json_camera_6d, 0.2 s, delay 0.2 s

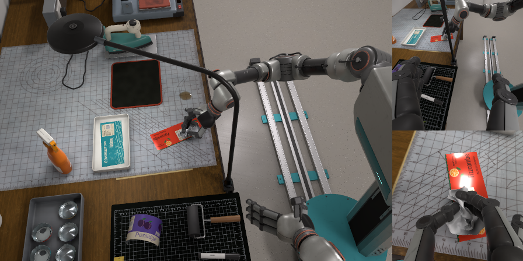R -26 7 1507, -59 56 59, -34 -83 44, 2, tips 0 -4 141, 23 6 145, 0 16 144, -23 104 128. L 217 204 1049, -25 -34 91, 97 -14 22, 126, tips 0 76 145, 23 -74 147, 0 -74 147, -23 -74 147. Camera 1281, -2 -56 -83
{"right": {"position": [-0.026, 0.007, 1.507], "rotation": [-0.735, -0.062, -0.676, -0.339, -0.829, 0.444], "gripper": 0.002, "thumb": [0.000, -0.004, 0.141], "index": [0.023, 0.006, 0.145], "middle": [0.000, 0.016, 0.144], "ring": [-0.023, 0.104, 0.128]}, "left": {"position": [0.217, 0.204, 1.049], "rotation": [-0.048, -0.932, -0.360, 0.966, -0.136, 0.221], "gripper": 0.126, "thumb": [0.000, 0.076, 0.145], "index": [0.023, -0.074, 0.147], "middle": [0.000, -0.074, 0.147], "ring": [-0.023, -0.074, 0.147]}}

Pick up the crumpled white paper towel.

{"right": {"position": [-0.035, -0.054, 1.491], "rotation": [-0.771, -0.164, -0.615, -0.190, -0.862, 0.470], "gripper": 0.000, "thumb": [0.000, 0.002, 0.139], "index": [0.023, 0.004, 0.144], "middle": [0.000, 0.001, 0.137], "ring": [-0.023, 0.104, 0.128]}, "left": {"position": [0.217, 0.204, 1.049], "rotation": [-0.048, -0.932, -0.360, 0.966, -0.136, 0.221], "gripper": 0.126, "thumb": [0.000, 0.076, 0.145], "index": [0.023, -0.074, 0.147], "middle": [0.000, -0.074, 0.147], "ring": [-0.023, -0.074, 0.147]}}
